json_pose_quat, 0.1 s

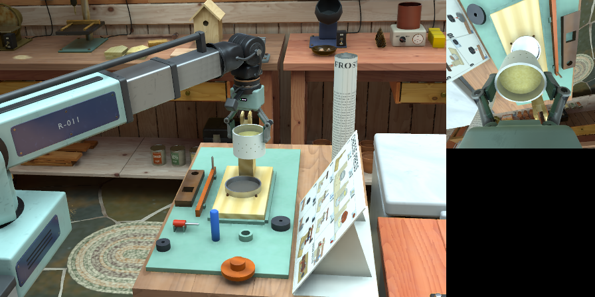R 559 -441 885, 0 0 -100, 26 97 0, 83. Base. Camera -827 -622 1487, 90 16 -41, 16 -99 -5
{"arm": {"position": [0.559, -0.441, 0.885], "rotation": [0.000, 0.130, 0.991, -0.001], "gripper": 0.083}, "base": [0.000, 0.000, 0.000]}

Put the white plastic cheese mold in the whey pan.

{"arm": {"position": [0.556, -0.425, 0.835], "rotation": [0.000, 0.131, 0.991, 0.000], "gripper": 0.076}}
